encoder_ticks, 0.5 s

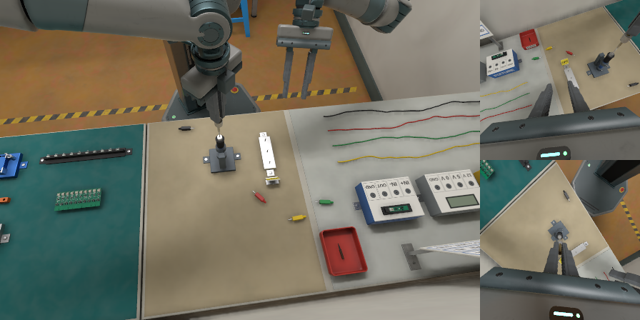R joints -54 143 63 118 -66 75 -131, 507 -174 245, 0 0 -100, -37 93 0, 8. L joints 71 31 -58 138 -119 100 58, 524 54 208, 48 -32 -82, -56 -83 0, 40. Torso joints 615. Base. Camera 856 -319 777, -36 22 -90, 50 87 1
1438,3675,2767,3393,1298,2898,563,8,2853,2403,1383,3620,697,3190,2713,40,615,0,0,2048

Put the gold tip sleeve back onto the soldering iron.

1432,3675,2763,3396,1290,2894,566,0,2853,2402,1382,3619,697,3191,2713,40,615,0,0,2048
